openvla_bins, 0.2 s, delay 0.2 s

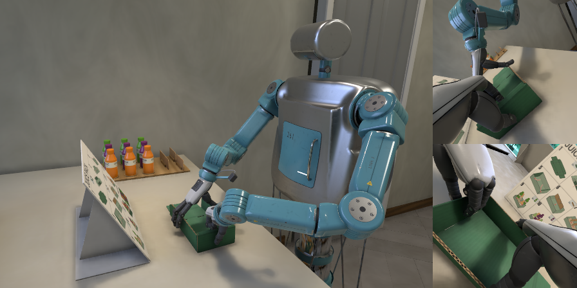R -56 253 1038, 11 93 35, -84 27 -47, 96, tips 15 -37 105, 21 129 107, 4 130 108. L -5 280 930, -12 89 43, 43 44 -79, 6, tips 15 -30 125, 16 -55 124, 7 -47 62. Base. Camera 1408, 2 -96 -27

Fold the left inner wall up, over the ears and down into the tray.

128 128 128 128 128 128 255 128 128 128 128 128 128 128 128 128 128 127 127 146 125 137 0 128 128 128 128 128 128 128 128 128 128 128 128
